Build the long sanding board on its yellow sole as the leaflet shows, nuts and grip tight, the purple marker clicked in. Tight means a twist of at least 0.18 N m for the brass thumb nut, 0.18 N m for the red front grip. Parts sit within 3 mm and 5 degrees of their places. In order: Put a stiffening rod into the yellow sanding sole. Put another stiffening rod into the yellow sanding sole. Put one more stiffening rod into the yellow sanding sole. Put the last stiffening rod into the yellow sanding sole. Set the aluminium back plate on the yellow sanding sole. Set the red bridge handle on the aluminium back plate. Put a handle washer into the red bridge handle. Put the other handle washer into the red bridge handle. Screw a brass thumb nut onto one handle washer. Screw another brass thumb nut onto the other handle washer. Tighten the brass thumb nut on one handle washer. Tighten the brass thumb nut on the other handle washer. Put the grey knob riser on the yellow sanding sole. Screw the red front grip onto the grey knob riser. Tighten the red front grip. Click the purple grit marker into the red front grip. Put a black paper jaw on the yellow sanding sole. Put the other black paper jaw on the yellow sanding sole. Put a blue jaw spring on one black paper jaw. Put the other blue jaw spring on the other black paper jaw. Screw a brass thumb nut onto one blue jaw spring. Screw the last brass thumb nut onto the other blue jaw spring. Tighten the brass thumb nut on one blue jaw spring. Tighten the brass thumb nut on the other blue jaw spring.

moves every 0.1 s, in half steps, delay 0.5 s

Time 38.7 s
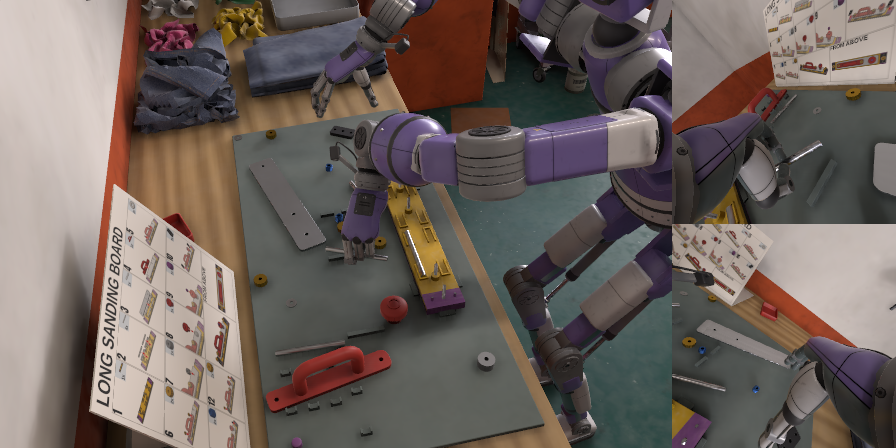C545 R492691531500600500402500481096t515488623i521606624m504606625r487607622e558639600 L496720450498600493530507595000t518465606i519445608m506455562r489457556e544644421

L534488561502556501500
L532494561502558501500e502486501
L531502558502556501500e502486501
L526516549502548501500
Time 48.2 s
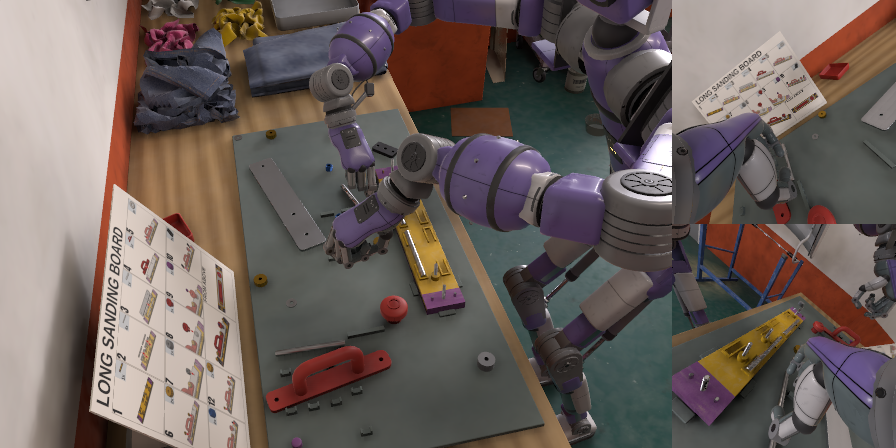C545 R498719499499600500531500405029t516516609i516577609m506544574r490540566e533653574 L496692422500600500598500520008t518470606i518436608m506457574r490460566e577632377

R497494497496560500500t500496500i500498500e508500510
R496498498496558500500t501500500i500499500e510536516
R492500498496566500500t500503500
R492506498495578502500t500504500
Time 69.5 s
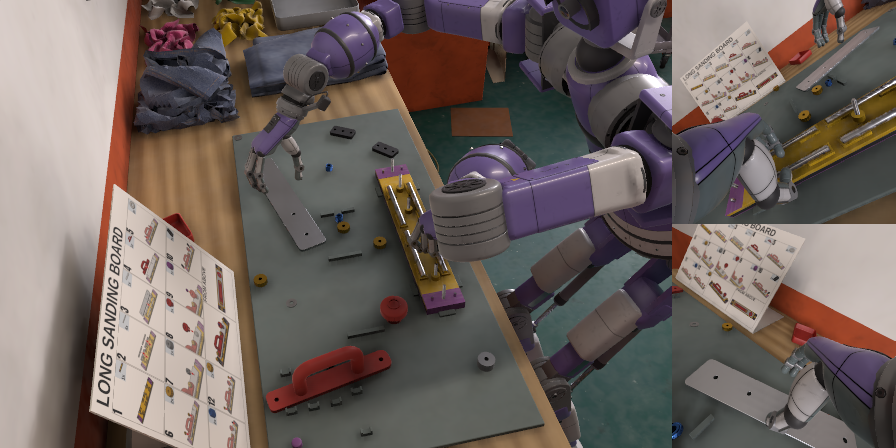C545 R457715500511597478410500457064t515509624i521587625m504590625r488589621e531654567 L531722453494600499596506526009t518471606i519437607m507456568r490460561e533648397

L381486529501490498500r500500501e490500537
L378492530501490498500e487512547
L388500528501490498500e488516556
L396508525501490498500e489524557
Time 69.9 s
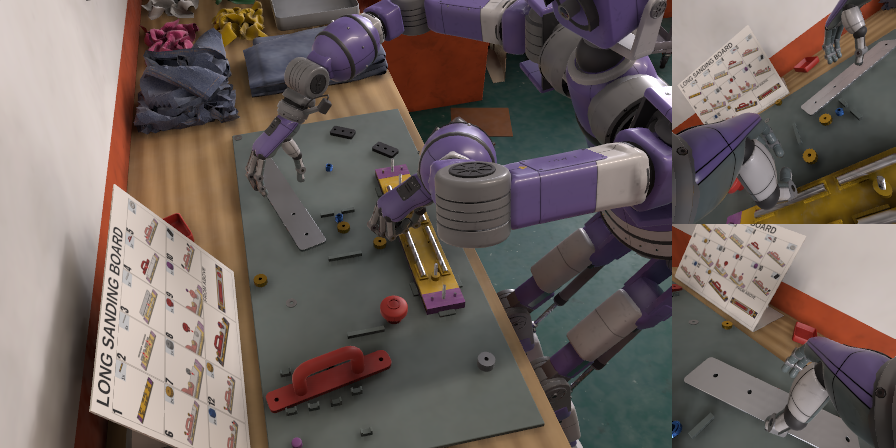C545 R457715500510597478410500457068t515506624i521588625m504588625r488589621e531655567 L510714459496600499595504532008t518470606i518436608m507456573r490460565e534641396

L425516519e493528545
L458528510502496501500e496532529
L482520505501498503500e499524513
R500502500500498500500 L496512500
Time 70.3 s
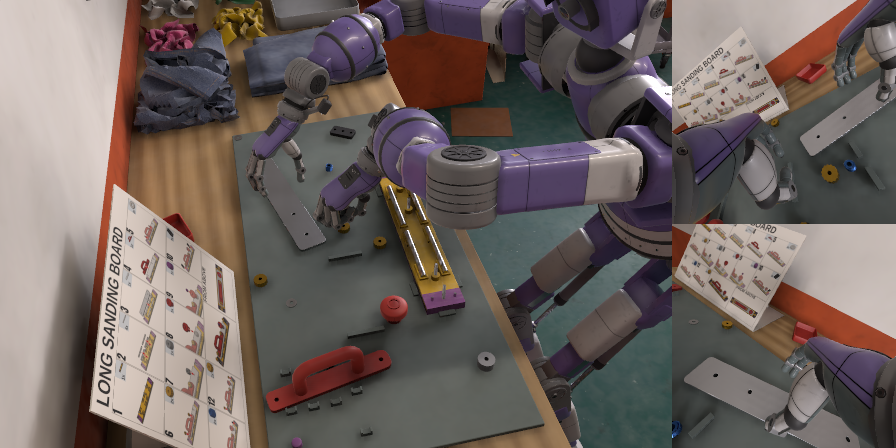C545 R457716500510597478410500457068t515506624i521588625m504588625r488589621e531655567 L486712465499600499592501540008t518470606i518436608m507456574r490460566e532640404

R500502500
hold
hold
Lt500502503i499497505
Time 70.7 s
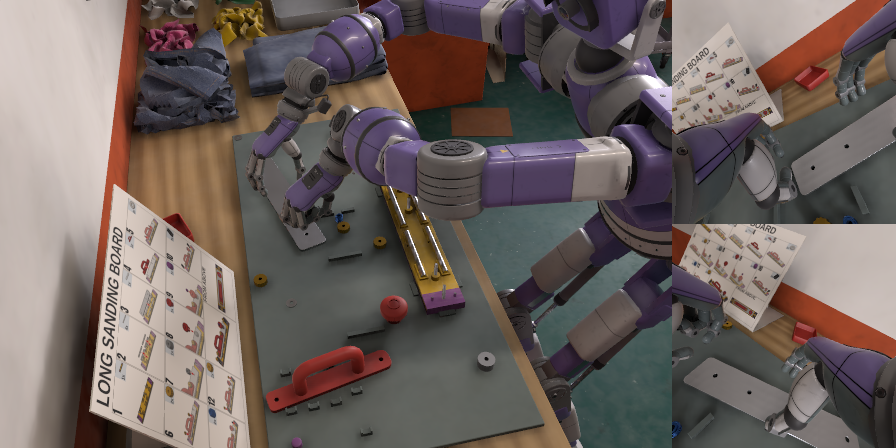C545 R457715500510597478410500457068t515506624i521588625m504588625r488589621e531655567 L472715468501600500590499544008t518470606i518436608m507456574r490460566e530645414

Lt500511512i497486514
Lt500526518i497471517
Lt499536514i499467511
Lt499529506i500473502
Lt497517499
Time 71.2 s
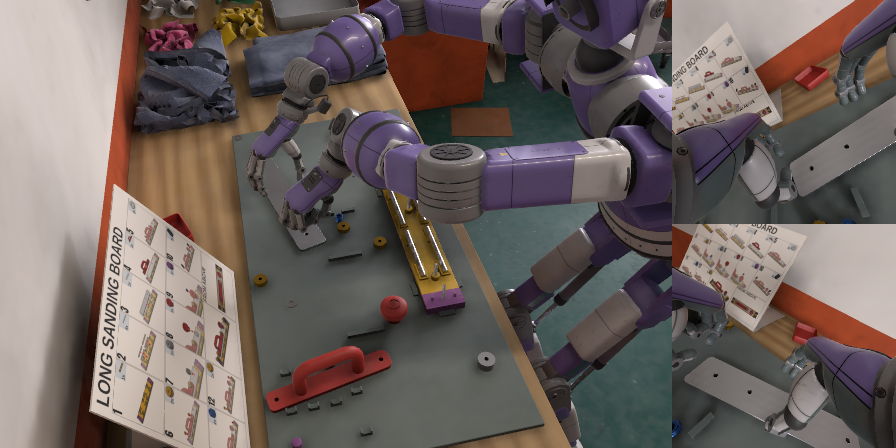C545 R457715500510597478410500456068t515506624i521588625m504588625r488589621e531655567 L472716468500600500590500544008t518470606i518436608m507456574r490460566e530647415

Lt498508498
hold
hold
R500518500 L499510502t499499501i500506502
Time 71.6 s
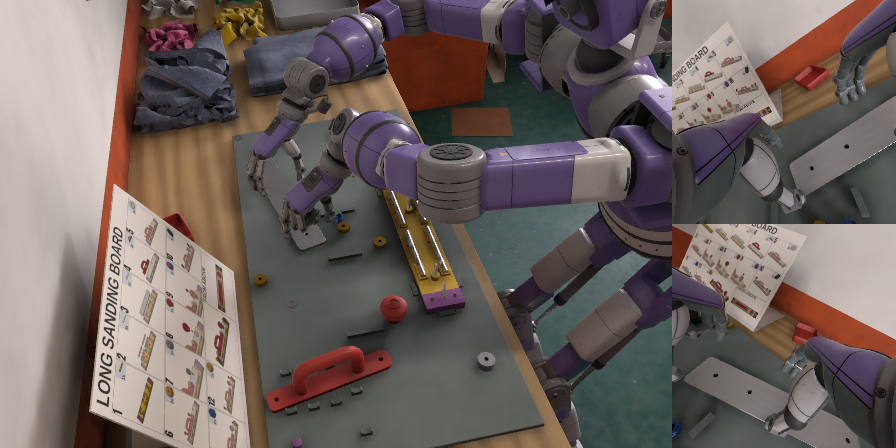C545 R457715500510597478410500456068t515506624i521588625m504588625r488589621e531655567 L472716468500600500590500544055t518500625i515404625m507456574r490460566e530647415

R502534501 L499520502t499493502i500512502e501522503
R502540501 L501526503t500488501i500515501e502532501
R499534502 L502526501t500486501i500511500e501530498
R500528500 L502528501i500502499
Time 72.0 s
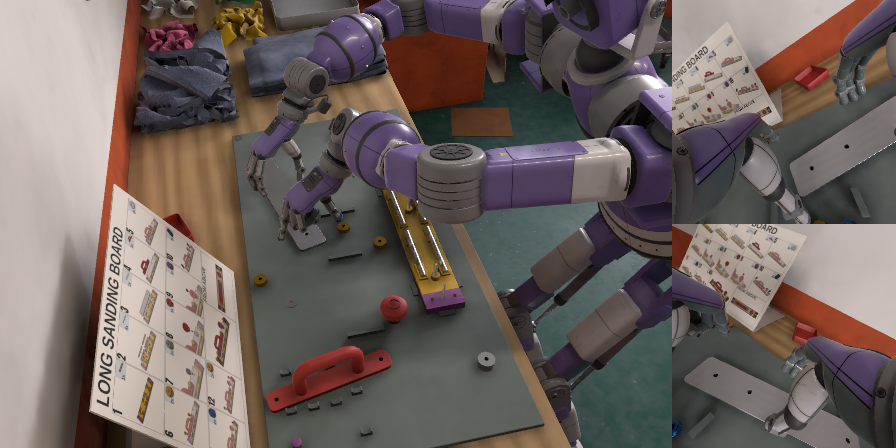C545 R457715500510597478410500456068t515506624i521588625m504588625r488589621e531655567 L472716468500600500590500544071t515512623i515395624m507456574r490460566e530647415

R500516500500502500500 L498524499t500497500i500501500
R500506500 L500520500t500497500i500508500m500500499r500500499
L500518500t500498500i500503500m499500500r500499500e502520501
L500510500i500502500e503516499
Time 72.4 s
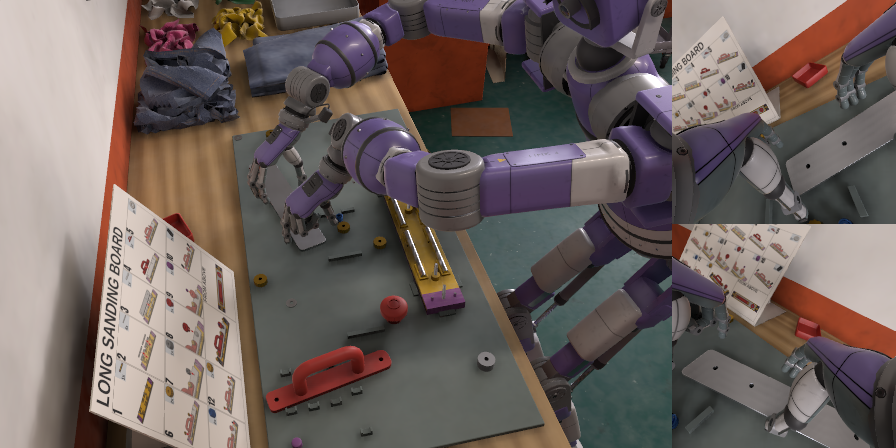C545 R457722500511597478410500456068t515506624i521588625m504588625r488589621e530657566 L472720468500600500590500544055t515503625i515409626m507456574r490460566e530651415

Lt500498500i500497500m500500501
hold
Lr500501500
Lt500499500i500503500
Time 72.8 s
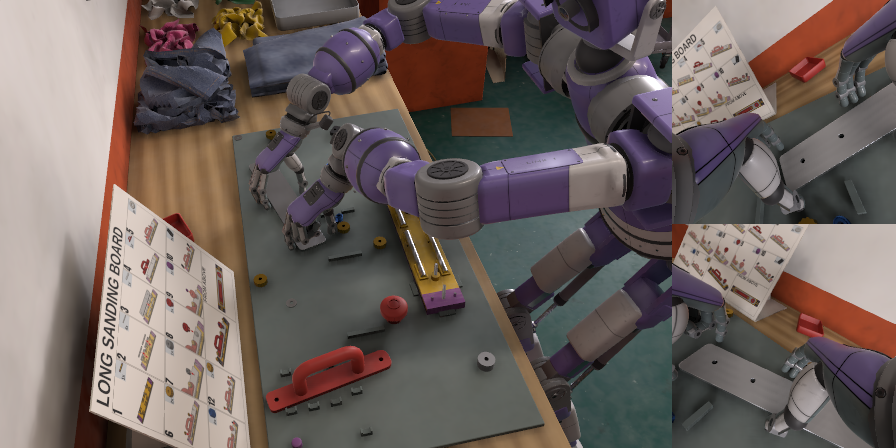C545 R457725500510597478410500457068t515506624i521588625m504588625r488589621e530659566 L472725468500600500590500544046t515497625i515414625m507456573r490460566e530655415

Lt500496500i500505500
hold
Li500505500
Lt500497500i500505500
Lt500497500i500505500
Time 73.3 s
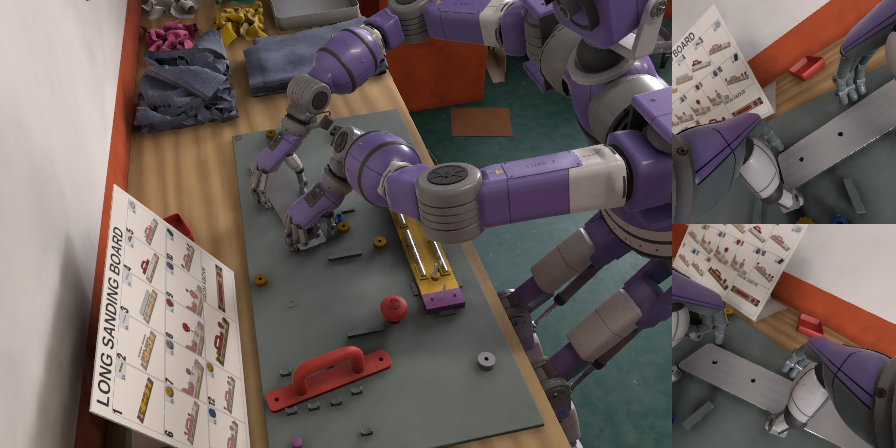C545 R457725500510597478410500457068t515506624i521588625m504588625r488589621e530659566 L472726468500600500590500544044t515494625i515413625m506456574r490460566e530657415

Lt500497500i500501500
Lt500496500
Lt500501500
Lt500492499i501511499m500500499r500500499
Lt501482498i502521497m500500497r500500497
Lt502474495i503527494
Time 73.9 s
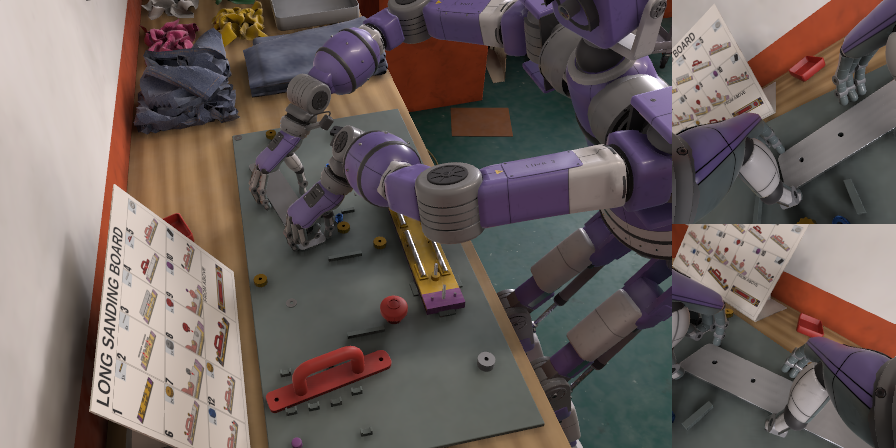C545 R457725500510597478410500457068t515506624i521588625m504588625r488589621e530659566 L472726468500600500590500544036t515489625i515419625m506456574r490460566e530657415

L500500500t501481498i502519497m500500497r500500497
L502504501m500500497r500500497
L502504501t501487498i502515497m500500497
Lt501486497i502516497m500500497r500500497
L502502501t501485497i502517496m500500497r500499498
Lt501483497i502518496m500500497r500499498
L499502502t501483496i502520495m500500497r500499498
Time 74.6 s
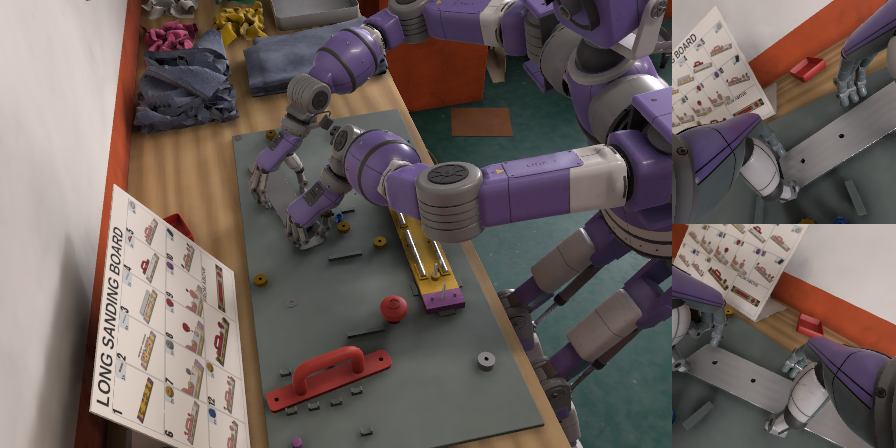C545 R457725500510597478410500457068t515506624i521588625m504588625r488589621e530659566 L472725468499600500590500544024t515481624i515427625m506456571r490460563e530656415

L499500502t501481496i502521495m500499498r500499498
hold
L501498503t501482496i502520495m500499499r500499499
L502494501t501489498i501513497m500500498r500499498
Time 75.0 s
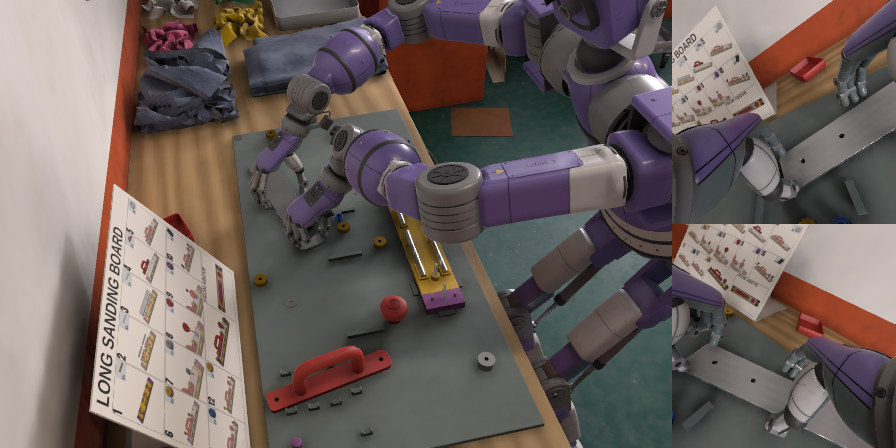C545 R457725500510597478410500457068t515506624i521588625m504588625r488589621e530659566 L472725468500600500590500544024t515480624i516426625m506456568r490460560e530656415

L500490500t500492498i501510498m500500498
L498486499r500499499
L498482499
L500480500
